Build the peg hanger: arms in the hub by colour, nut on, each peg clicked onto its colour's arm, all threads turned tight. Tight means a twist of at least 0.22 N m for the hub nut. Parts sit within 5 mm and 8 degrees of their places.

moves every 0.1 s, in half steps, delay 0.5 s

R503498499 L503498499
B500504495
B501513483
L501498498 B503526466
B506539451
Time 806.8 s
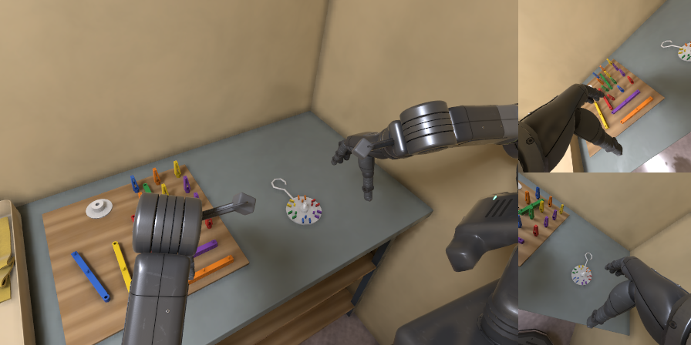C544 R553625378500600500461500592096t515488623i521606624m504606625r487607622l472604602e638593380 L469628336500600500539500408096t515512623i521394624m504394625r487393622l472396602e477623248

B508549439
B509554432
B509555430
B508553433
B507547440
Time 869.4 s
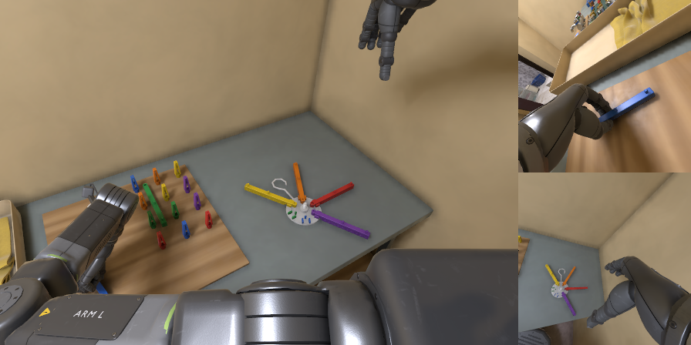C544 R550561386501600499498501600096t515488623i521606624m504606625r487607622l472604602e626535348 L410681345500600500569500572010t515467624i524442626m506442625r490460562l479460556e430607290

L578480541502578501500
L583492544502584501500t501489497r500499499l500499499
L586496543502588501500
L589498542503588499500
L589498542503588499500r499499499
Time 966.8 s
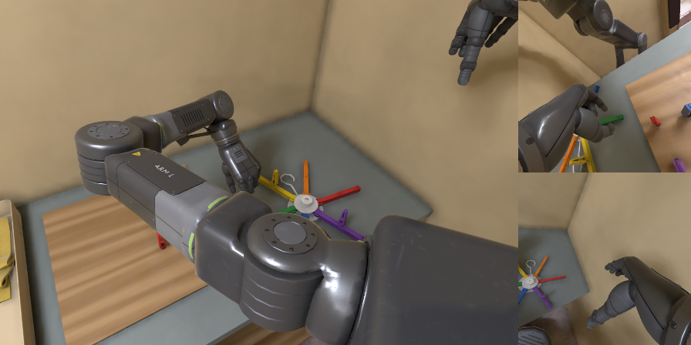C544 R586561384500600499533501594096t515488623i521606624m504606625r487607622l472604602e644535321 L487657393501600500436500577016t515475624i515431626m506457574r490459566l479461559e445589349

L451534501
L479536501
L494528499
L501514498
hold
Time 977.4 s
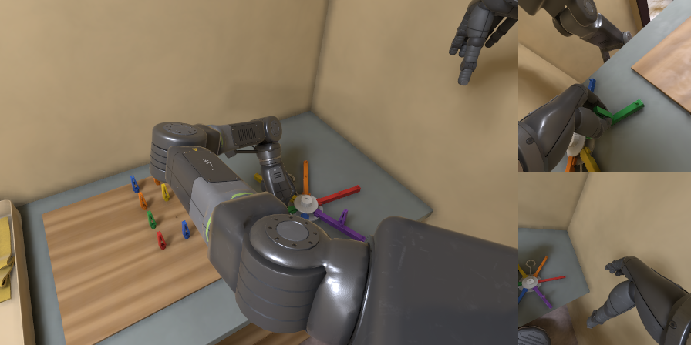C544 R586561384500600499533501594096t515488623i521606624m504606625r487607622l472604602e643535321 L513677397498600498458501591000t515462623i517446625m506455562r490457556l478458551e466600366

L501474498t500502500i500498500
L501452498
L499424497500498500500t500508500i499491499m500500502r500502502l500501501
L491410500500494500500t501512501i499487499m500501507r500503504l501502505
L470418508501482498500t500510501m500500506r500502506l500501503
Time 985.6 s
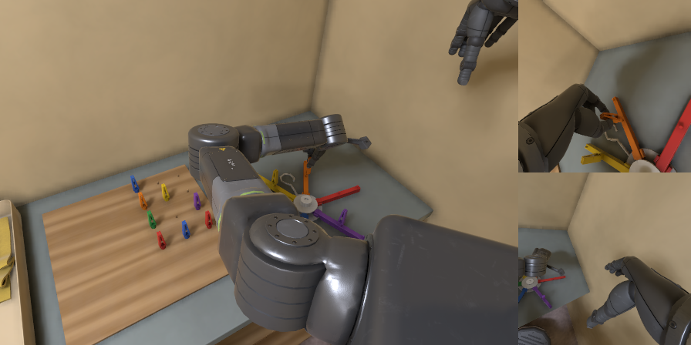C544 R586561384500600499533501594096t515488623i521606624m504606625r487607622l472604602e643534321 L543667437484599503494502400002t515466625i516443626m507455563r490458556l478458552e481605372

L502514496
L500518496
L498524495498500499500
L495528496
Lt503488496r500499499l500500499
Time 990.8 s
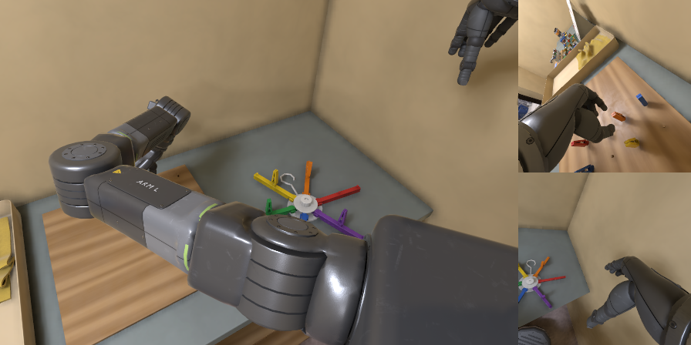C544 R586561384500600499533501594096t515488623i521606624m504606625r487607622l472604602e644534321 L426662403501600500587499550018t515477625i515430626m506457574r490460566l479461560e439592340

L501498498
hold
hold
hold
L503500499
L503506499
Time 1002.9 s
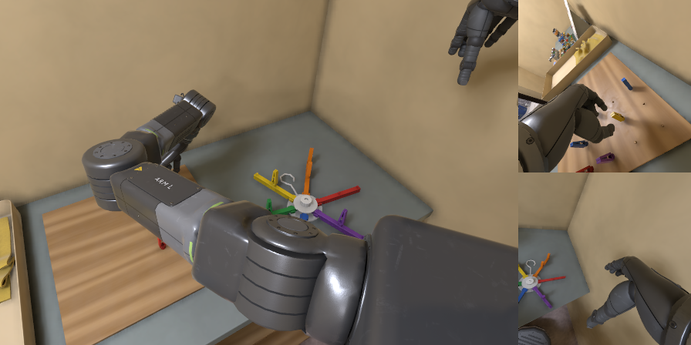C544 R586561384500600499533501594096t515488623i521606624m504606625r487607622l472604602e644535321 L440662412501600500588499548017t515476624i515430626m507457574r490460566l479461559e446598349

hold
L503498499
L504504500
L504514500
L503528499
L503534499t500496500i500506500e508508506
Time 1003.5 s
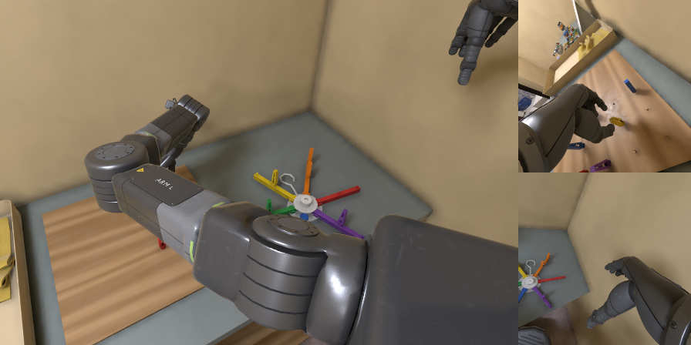C544 R586561384500600499533501594096t515488623i521606624m504606625r487607622l472604602e644535321 L437665411500600500585500553017t515476624i515430626m507457574r490460566l479461559e446599349

L501534498
L501524498t500496500i500506500
Lt500496500i500506500
L502502496i500506500
Lt500496500i501506500
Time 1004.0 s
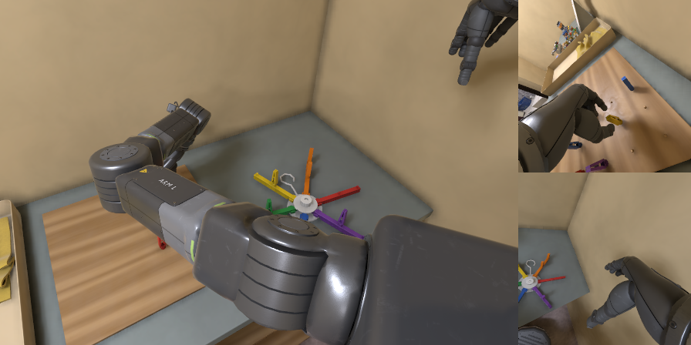C544 R586561384500600499533501594096t515488623i521606624m504606625r487607622l472604602e644535321 L438669411500600500585500553017t515476624i515430626m507457574r490460566l479461559e447600349

Lt500496500i501507500
L501496498t500496500i501506500
Lt499500500i500503499
Lt500496498i501506497r500500499
Lt501491497i502510496m500500497r500500497l500500497
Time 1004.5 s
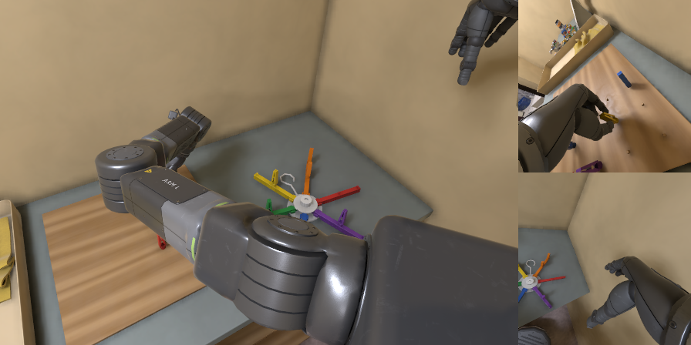C544 R586561384500600499533501594096t515488623i521606624m504606625r487607622l472604602e644535321 L438674411500600500585500553006t515470624i516440626m507457574r490460566l479461559e449602350

L501496498t502487496i502511496
L502486496500502500500m500500497r500500497l501500497
L505474498m500500497r500500497l501499498
L520464505500510500500m500500497l501499498
L540462514500520500500m500500497r500500497l500500498
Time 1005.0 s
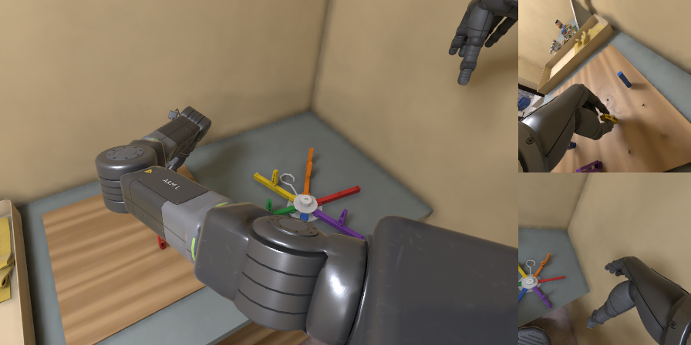C544 R586561384500600499533501594096t515488623i521606624m504606625r487607622l472604602e644535321 L438674411500600500585500553003t515469624i516444625m507457574r490460566l479461559e449602350

L576472527502540501500m500500497l500500498
L609486541503556499500m500500497r500499497l500500498
L641496554503572499500
L653498560501578498500m500499497r500499498l500499498
L660498563501582498500e552512545
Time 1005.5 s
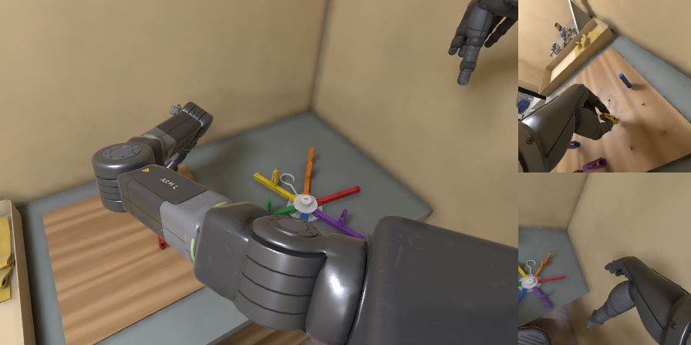C544 R586561384500600499533501594096t515488623i521606624m504606625r487607622l472604602e644535321 L440669412500600500587500549002t515467624i517444626m507457568r490460561l479460555e448601350

L659496562503582499500e555508544
L651496559503580499500t502489497m500499499r500499499l500499499e555506542
L637498552503572499500
L603498540501554498500
L569496526501536498500r499499499
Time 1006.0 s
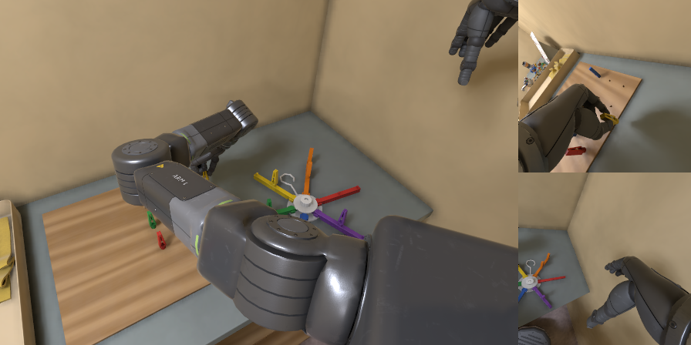C544 R586561384500600499533501594096t515488623i521606624m504606625r487607622l472604602e644535321 L465667422501600501600499505002t515467624i517444626m507456565r490459558l479460552e454603356

L534496512501520498500
L516498503
hold
hold
hold
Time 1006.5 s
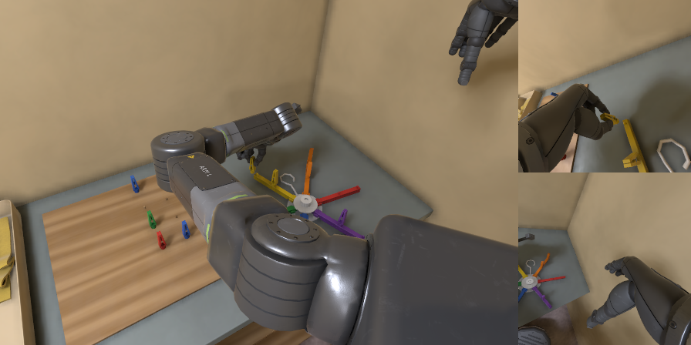C544 R586561384500600499533501594096t515488623i521606624m504606625r487607622l472604602e644534321 L501667437502600500583498444003t515467624i517444626m507455563r490458556l478458551e467605365

L500498496503500499500
L498498495504498497500
L496502494504498495500
L498508495
L500512496
L501510498
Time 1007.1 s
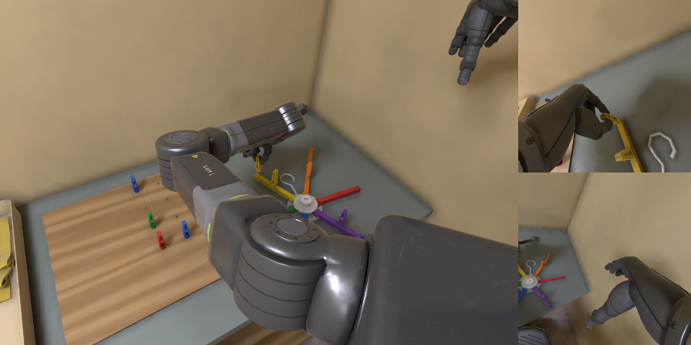C544 R586561384500600499533501594096t515488623i521606624m504606625r487607622l472604602e644534321 L504667438503600501580498439003t515467624i517444626m507455563r489458556l478458551e468605366

L501512498
L502514496
L502516496
L500518496500500500500
L500516496500500500500
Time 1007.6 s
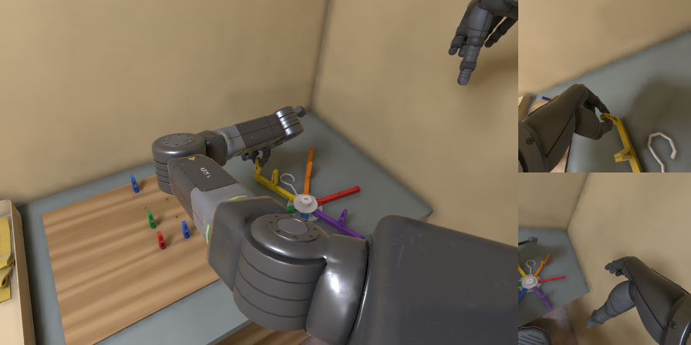C544 R586561384500600499533501594096t515488623i521606624m504606625r487607622l472604602e644534321 L503669438505600503580498440003t515467624i517444626m507455563r489458556l478458551e467606365

hold
hold
hold
hold
L501518494t503486496i502514495r500499500
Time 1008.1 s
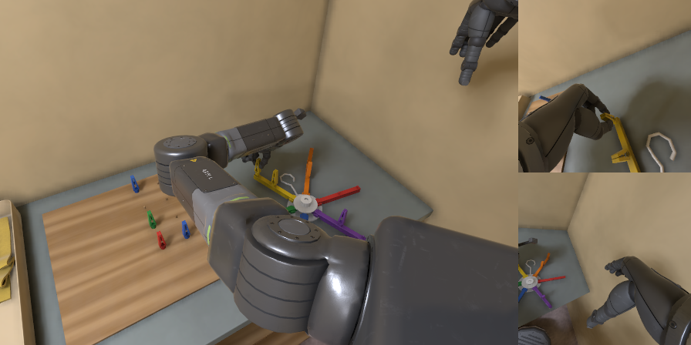C544 R586561384500600499533501594096t515488623i521606624m504606625r487607622l472604602e644534321 L504671438505600504580498440003t515467624i517445625m507455563r489458556l478458551e468607365

L501524494t503485495
L501528494
L499530493t501485496i503515494
hold
L500514496
hold
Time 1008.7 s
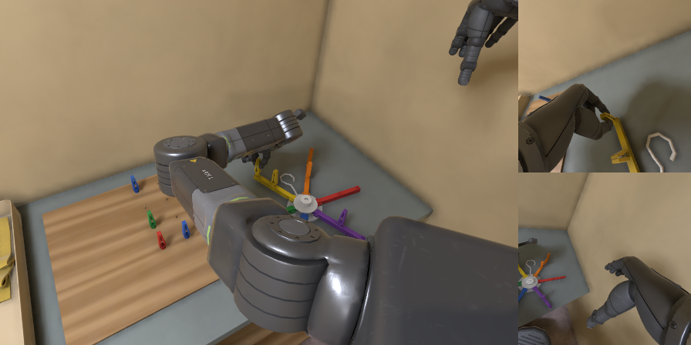C544 R586561384500600499533501594096t515488623i521606624m504606625r487607622l472604602e643535321 L504671438505600504580498440002t516467624i517445625m507455563r489457556l478458551e467607365

hold
L501516494t502481493i500516493
L501520494t503479492i501518492
L502524492t503479493
L502528492
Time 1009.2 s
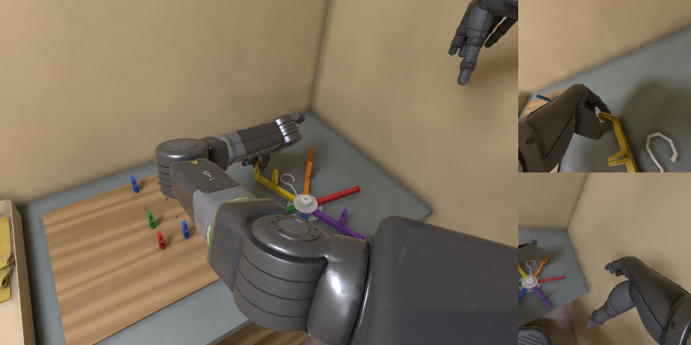C544 R586561384500600499533501594096t515488623i521606624m504606625r487607622l472604602e643535321 L503674438505600504580498440004t515469624i519445625m507455563r490457556l478458551e468608364

Lt500480494i497519492
Lt500480493i495518492
hold
hold
hold
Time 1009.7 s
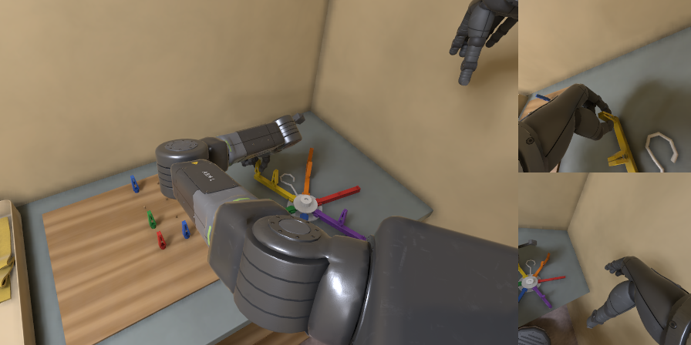C544 R586561383500600499533501594096t515488623i521606624m504606625r487607622l472604602e643534321 L503675438505600504580498440003t517469624i523445625m507455563r490457556l478458551e468609364

L499518493
L500510496t503485496i502515494
L502504496t501495499i501505498
L501498498t500501500i500499500
L502496496i500498500
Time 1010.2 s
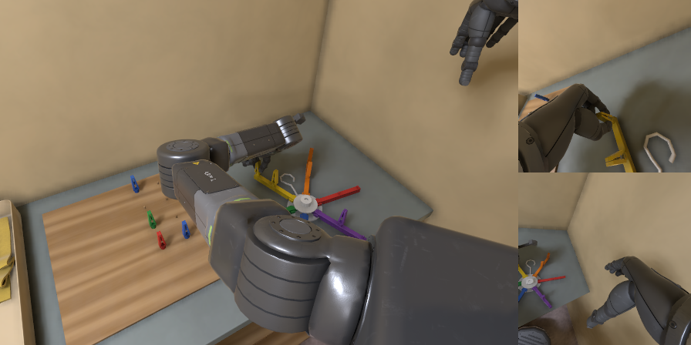C544 R586561384500600499533501594096t515488623i521606624m504606625r487607622l472604602e643535321 L504675438506600505580498440003t512468623i517445625m507455563r490457556l478458551e468609364

L502496496i499500500
L502488496t501500500i500499500
L500476496t501503500i500496500e495486502
L494450490500494500500t501510500i499486499m500499503r500500503l500501501e488476501
L482432482500484500500t502509500i499488500m500501507r500500504l501502505e479470497
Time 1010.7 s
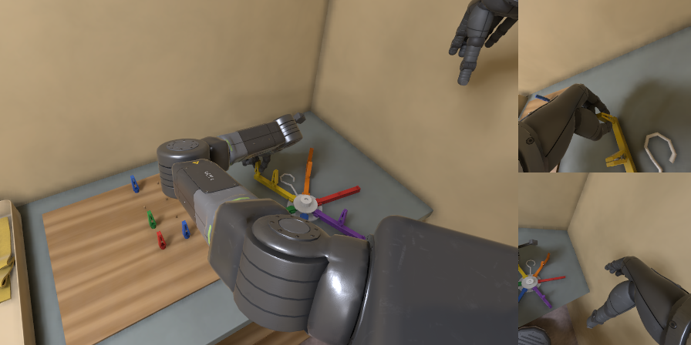C544 R586561384500600499533501594096t515488623i521606624m504606625r487607622l472604602e643535321 L504675438505600503580498440005t512469624i517444625m507455563r490457556l478458551e468609365

L460436463499466502500t502504500i499492500m500501504r500501504l500501504
L436454443499446502500t501498500m499502507r500502506l500500504
L413476423496428503500r500503504l501501504
L395490413495414502500m500500502r500502503
L386498404495408502500m500500502r500500502l501501503
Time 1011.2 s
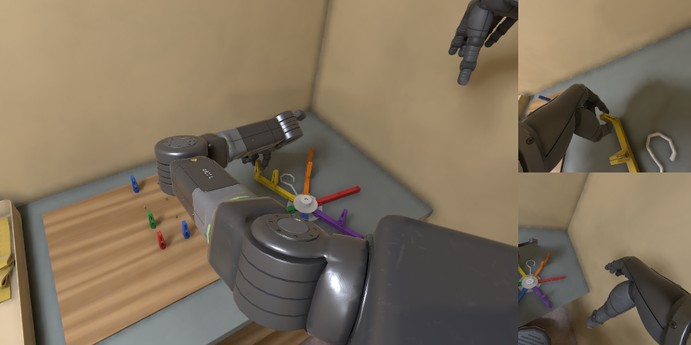C544 R586561384500600499533501595096t515488623i521606624m504606625r487607622l472604602e644534321 L503671438505600503581498441012t513473624i516438625m507455563r490457557l478458551e467606365

L386498404495406502500m500500502r500500502e451490459
L398498412495414502500t501500500m500500502e454484461
L412500425495426502500m500500501
L437508446496448500500
L460514463496468500500
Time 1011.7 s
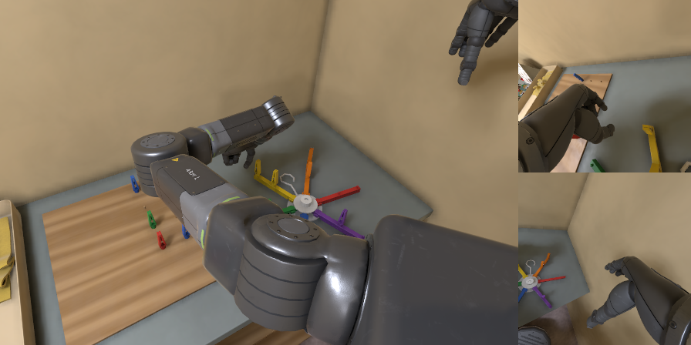C544 R586561384500600499533501594096t515488623i521606624m504606625r487607622l472604602e644534321 L487661424503600504599498483018t514476624i515430625m506457572r490460564l479461558e459603360

L484516483498484499500
L494514493
L501508498
hold
hold
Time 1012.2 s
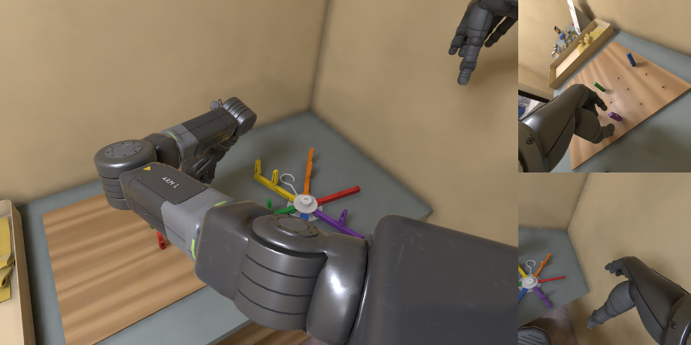C544 R586561384500600499533501594096t515488623i521606624m504606625r487607622l472604602e644534321 L464662405500600501588499547017t515476624i515430625m506457574r490460566l479461559e448600351

hold
L502502496
L504508497500502500500
L503522499
L503532499t500499500i500502500
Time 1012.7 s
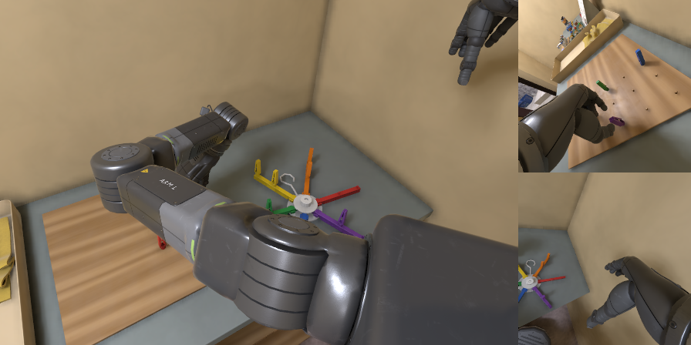C544 R586561384500600499533501594096t515488623i521606624m504606625r487607622l472604602e644534321 L461665404500600500585499553017t515476624i515430625m506457574r490460566l479461559e448601350

L503536499t500496500i500505500
L502532496
L502520496i500505500
Lt500497500i500505500
L501498498i500505500
Lt499497500i500505500
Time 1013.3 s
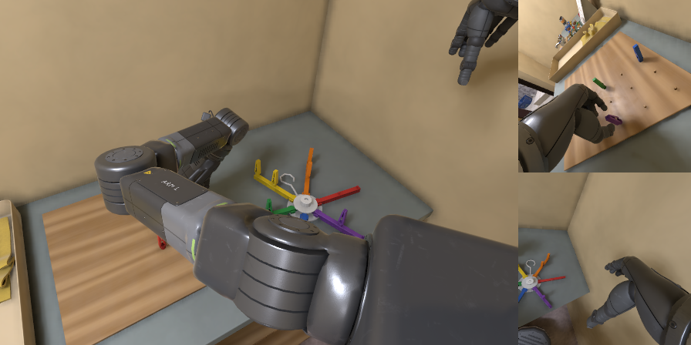C544 R586561384500600499533501594096t515488623i521606624m504606625r487607622l472604602e644534321 L462669404501600500585500552017t515476624i515430625m506457574r490460566l479461559e449602350

Lt499497500i500505500
Lt500497500i501505500
Lt500497500i500506500
Lt500499500
Lt501497499i501505498
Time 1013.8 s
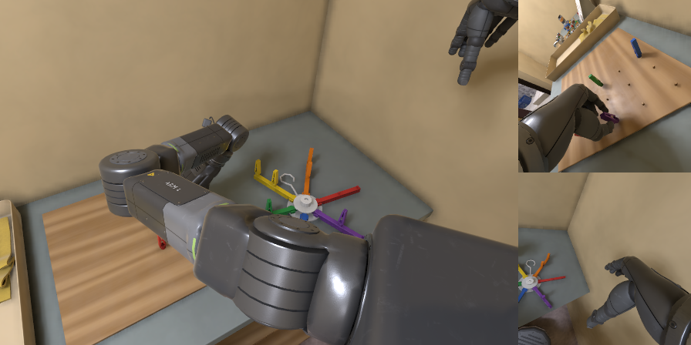C544 R586561384500600499533501594096t515488623i521606624m504606625r487607622l472604602e644534321 L462674404500600500585500552008t515471624i516439626m506457574r490460566l479461559e449604350

L504494497t501492498i501508497m500500498r500500498l500500498
L504486497t501488496i502510495m500500497r500500497l501500497
L505464498500502500500m500500497
L511434496500506500500t501488497i502511496m500500497r500500497l501499497
L530412492502516501500m500500497r500500497e487466498
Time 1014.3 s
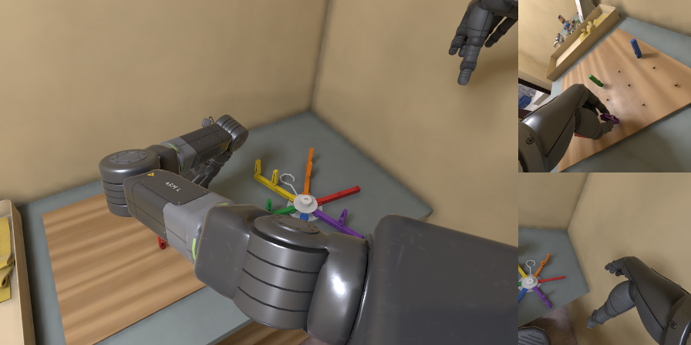C544 R586561384500600499533501594096t515488623i521606624m504606625r487607622l472604602e644534321 L461674404500600500585500552003t515469624i516444626m506457574r490460566l479461559e449604350

L561406484502534501500m500500497l500500498e492448507
L599422478502552501500m500500497r500500497l500500498e499442515
L629448471500568500500e516460527
L651474466500576500500m500500497r500499497l500499498e534482540
L661490464500578500500e549500550
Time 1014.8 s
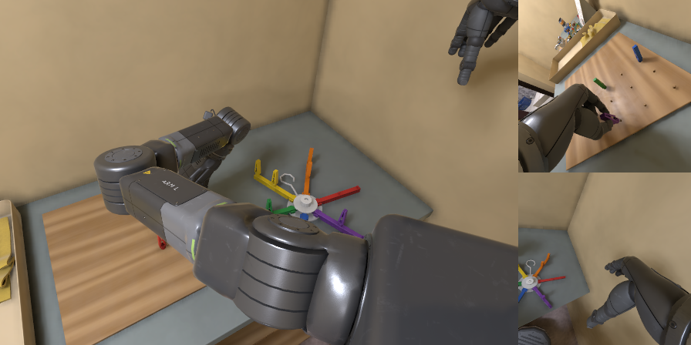C544 R586561384500600499533501594096t515488623i521606624m504606625r487607622l472604602e644534321 L463666403501600500587499550002t515467624i516444625m506457570r490460562l479460556e448602350

L663496465501572498500e567502560
L663500465501564498500m500499498r500499499l500499499e584504566
L664498463501556498500e602500570
L666496464502546496500e619490570
L664498463502536496500m500499499r500499499l500499499e634462568
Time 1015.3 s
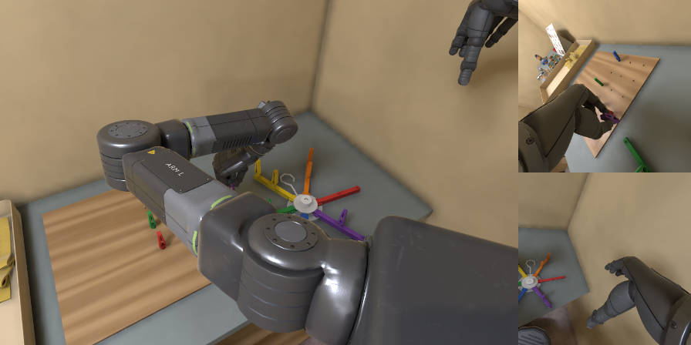C544 R586561384500600499533501594096t515488623i521606624m504606625r487607622l472604602e644535321 L490652398500600501600500502002t515467624i516444626m506456566r490460558l478460553e450593355

L664498463502528496500e660432560
Re500500500 L659498463501522498500e672418544
L656502466501514498500e675428523
L639514469499508497500e655462505
Re499502502 L614534474499506497500e624500495
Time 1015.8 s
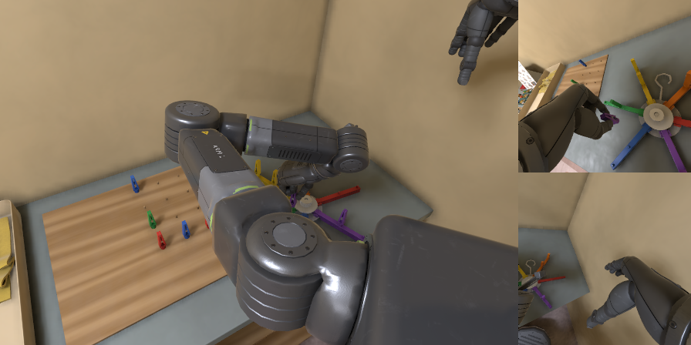C544 R586561384500600499533501594096t515488623i521606624m504606625r487607622l472604602e644534321 L530652389502600502589499455002t515467624i516444626m506455563r490458557l478459552e472593371

L577554481
L543562489501502498500e545554495
L516556494e517552497
L502538496
L499518497
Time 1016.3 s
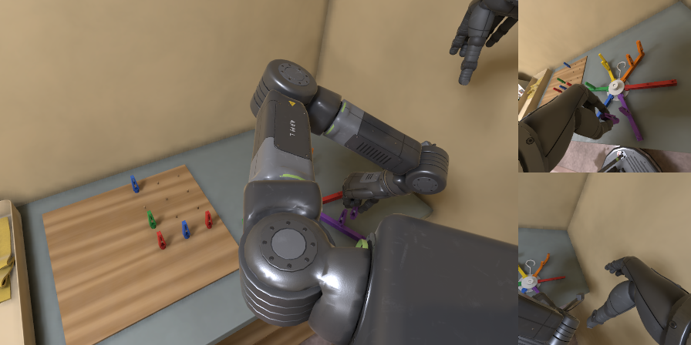C544 R586561384500600499533501594096t515488623i521606624m504606625r487607622l472604602e643534321 L566654382504600502582498443003t515467624i516444626m506455563r490458556l478458551e512578380

hold
hold
hold
hold
L497500501498502499500
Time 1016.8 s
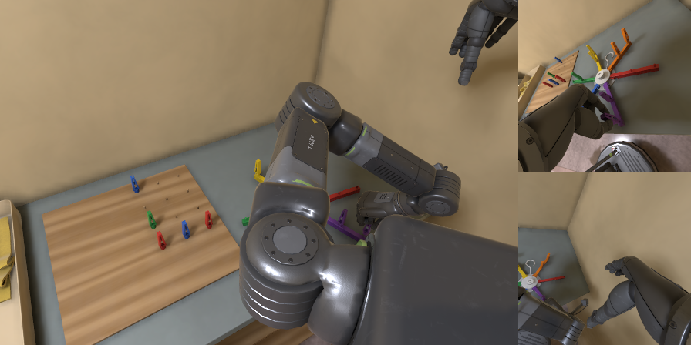C544 R586561384500600499533501594096t515488623i521606624m504606625r487607622l472604602e643535321 L574667380504600502582498442003t515467624i516444626m506455563r490458556l478458551e524587379

L497500501497502501500
L496504500497502501500
L498508499497502501500
L498512499
L498512499499500502500
L498510499t503489496r499499499
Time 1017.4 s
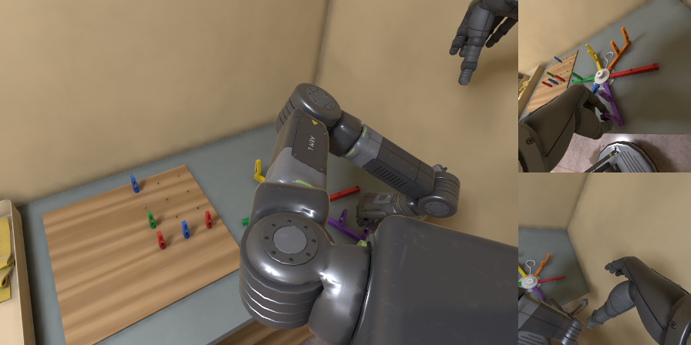C544 R586561384500600499533501594096t515488623i521606624m504606625r487607622l472604602e643535321 L574667380504600502581498442003t515467624i516444626m506455563r490458556l478458551e524588379

L499510497
L499510497
L499512497
hold
hold
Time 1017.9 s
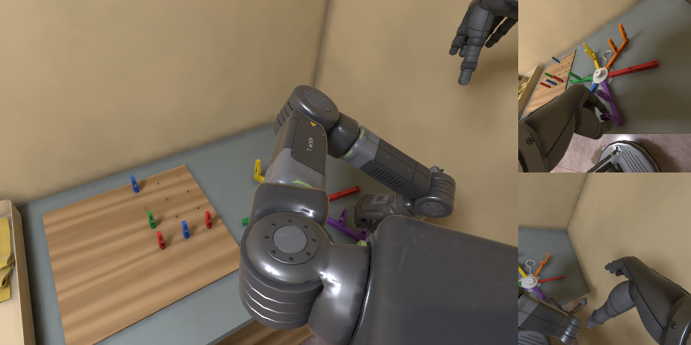C544 R586561384500600499533501594096t515488623i521606624m504606625r487607622l472604602e643535321 L573670380504600500581497441003t515467624i516444626m506455563r490458556l478458551e524589379

hold
Lt501485496i502515494
Lt502484495i503517493
L500510496
L500516496t502484495
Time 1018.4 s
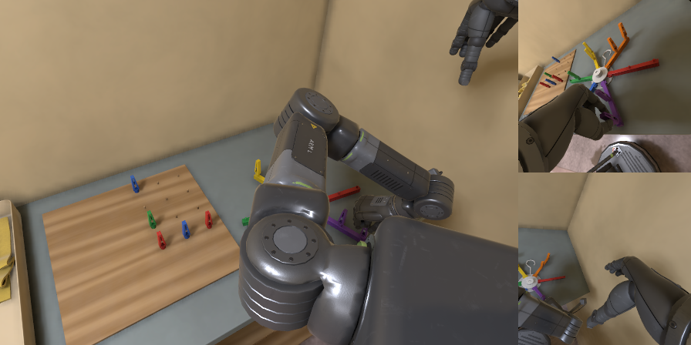C544 R586561384500600499533501594096t515488623i521606624m504606625r487607622l472604602e643535321 L573671381503600500581497441002t516467623i516444626m506455563r489457556l478458551e524590379

L500518496
L500520496
hold
hold
hold
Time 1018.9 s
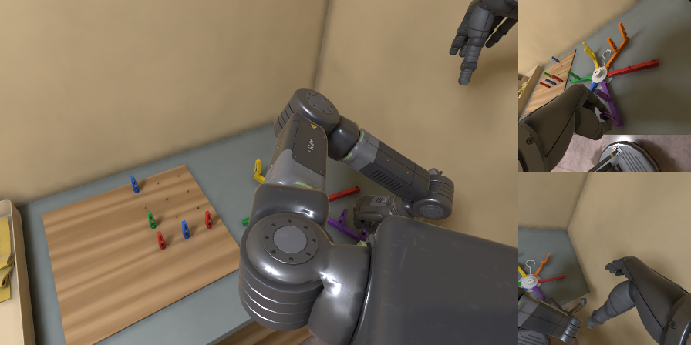C544 R586561384500600499533501594096t515488623i521606624m504606625r487607622l472604602e643535321 L573671381503600500581497441002t516467623i517444625m506455563r489457556l478458551e524590379

hold
L499510497
L499506497
L498502499
L498498499
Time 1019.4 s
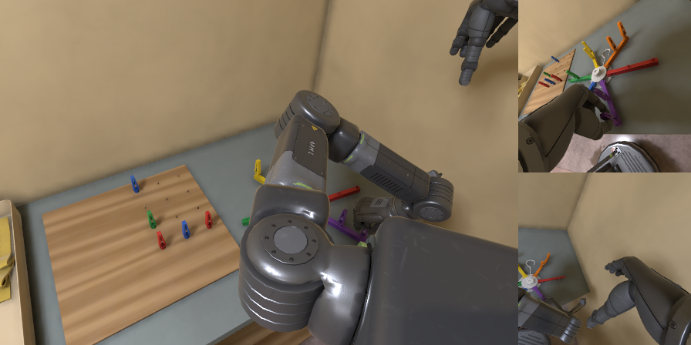C544 R586561384500600499533501594096t515488623i521606624m504606625r487607622l472604602e643535321 L574672381503600501581498441002t515467623i517445625m506455563r489457556l478458551e524591378

L497498496500502500500
L496500494500504500500t501487496i501513495
Lt500496499i500504499
Lt500501500i500499500
L497498496t500501500i501499500
L497494496t500499500i501501500
L496474498t500499500i501500500
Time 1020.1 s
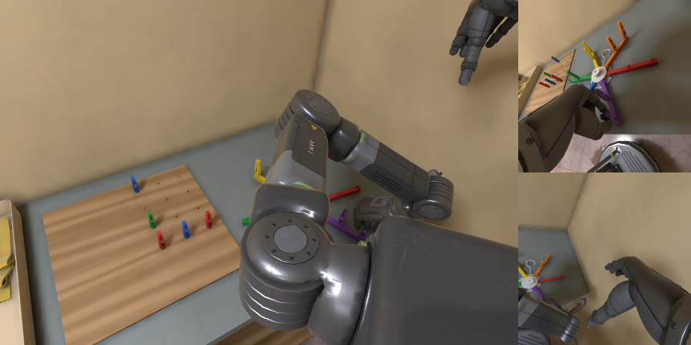C544 R586561384500600499533501594096t515488623i521606624m504606625r487607622l472604602e643535321 L574672381503600500581497441002t515467624i517445625m506455563r489457556l478458551e524591378

L492452503t500503500i500497500e487464505
L470432517t500511500i498486499m500500503r500501502l500500502
L437430534499498502500t500512500i498487500m500501506r500502506l501502505
L392446559496496503500i498491500r500501505l501503506
L355470577496496503500t500501500m500500506r501503505l501501503e354466495
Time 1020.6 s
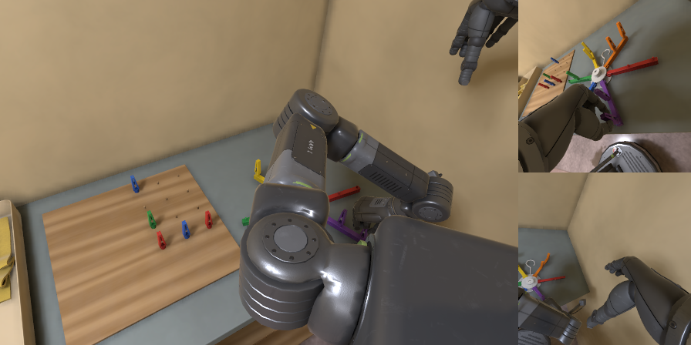C544 R586561384500600499533501594096t515488623i521606624m504606625r487607622l472604602e643535321 L573672380503600500580497440005t515469624i517443626m506455563r489457556l478458551e523590379

L326488590496494505500t500496500m500500502r501502504l500500502e340472482
L318496589496492505500m500500502l500500502e347476467
L318496584496488505500m500500502r500500502e357486456
L326498572496486505500r499499502l501501503e377494451
L335496559496482505500m500500502e395500450
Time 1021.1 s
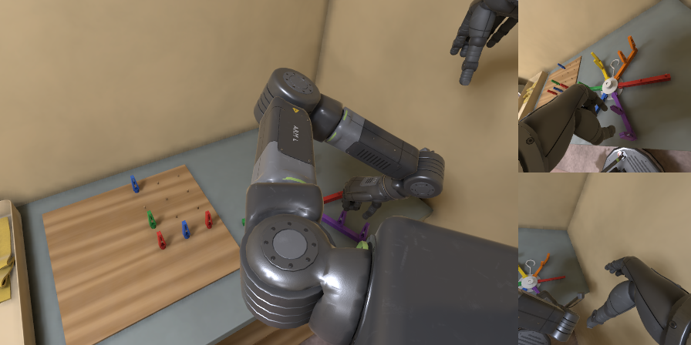C544 R586561384500600499533501594096t515488623i521606624m504606625r487607622l472604602e643535321 L563659386503600499580497441022t515480624i516431625m506456568r490459560l478460555e511581380

L338498547496478505500m500500502r500499501e408502447
L347496533497474505500e422502450
L351502520495470506500m500501501e437508455
L360494502496464505500
L366496487494460504500
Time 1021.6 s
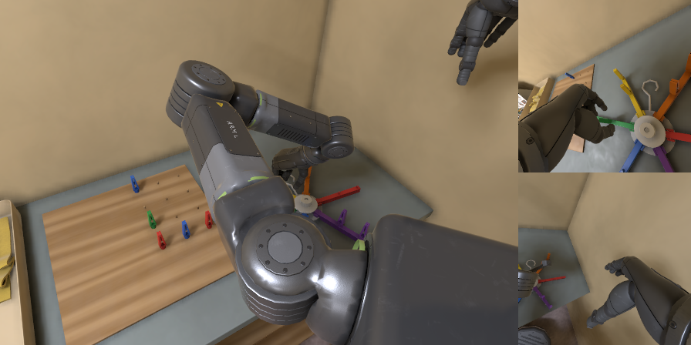C544 R585561384500600499533501594096t515488623i521606624m504606625r487607622l472604602e643535321 L520657407500600495585497447018t515476624i515430626m507456572r490461565l478460558e474576372

L374498471494454504500
L382498459494450504500
L389498445494446504500
L392496433495444502500
L398496425496442500500
